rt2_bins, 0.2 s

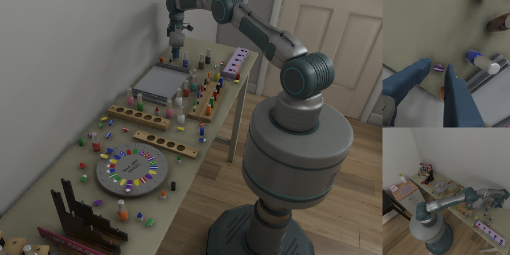R 747 -206 836, -6 6 -100, -71 70 9, 34. Base. Camera -248 969 1672, 46 -61 -64, -78 -63 5

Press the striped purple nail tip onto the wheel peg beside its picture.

0 128 128 120 128 128 130 159 128 128 128
